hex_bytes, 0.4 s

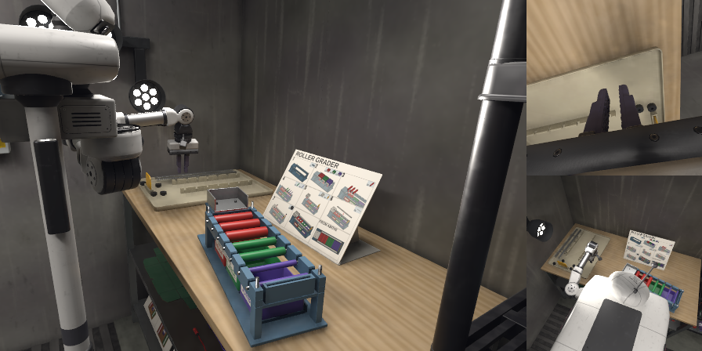R -310 345 1303, -7 99 14, -89 0 -45, 15. Base. Camera 516, 1 27 96, 100 -4 0

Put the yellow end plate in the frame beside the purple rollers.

3CE9989648087727BBDDC800800800
